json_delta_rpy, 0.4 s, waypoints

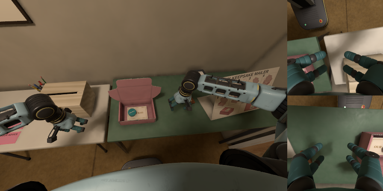R 409 -255 141, 0 0 -100, 0 100 0, 59, tips 19 -38 131, 19 37 131, -19 38 131, -19 -38 131. L 340 298 172, 0 0 -100, 21 98 0, 36, tips 19 26 110, 19 -26 111, -19 -26 110, -19 26 110. Base. Head -8 55. Camera 124 -9 703, 57 -8 -82, -14 -99 0

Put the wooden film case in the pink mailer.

{"right": {"position": {"x": 77.8, "y": -114.5, "z": -23.2}, "rotation": {"roll": -0.3, "pitch": 0.2, "yaw": 3.9}, "thumb": {"thumb_x": 0.0, "thumb_y": -0.2, "thumb_z": 0.0}, "index": {"index_x": 0.0, "index_y": 0.4, "index_z": 0.0}}, "left": {"position": {"x": 0.3, "y": -0.5, "z": 0.0}, "rotation": {"roll": 0.1, "pitch": 0.1, "yaw": 0.0}, "thumb": {"thumb_x": 0.0, "thumb_y": 0.1, "thumb_z": -0.1}, "index": {"index_x": 0.0, "index_y": 0.3, "index_z": -0.4}, "middle": {"middle_x": 0.0, "middle_y": 0.1, "middle_z": -0.2}, "ring": {"ring_x": 0.0, "ring_y": -0.3, "ring_z": -0.1}}, "base": {"forward": 0.0, "left": 0.1, "turn_left": 0.0}, "head": {"pan": 0.1, "tilt": 0.0}}
